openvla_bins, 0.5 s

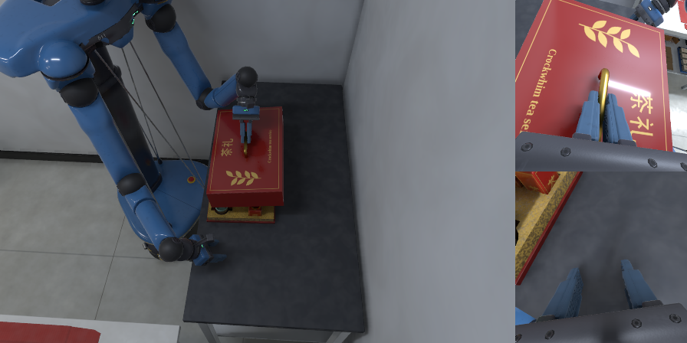R -141 282 1353, 57 18 80, 47 73 -50, 53. L -43 -116 1388, -2 98 18, -100 -2 2, 12. Base. Camera 1313, -1 -57 -82

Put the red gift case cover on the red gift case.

128 128 128 128 128 128 145 116 162 163 128 128 127 1 128 128 128
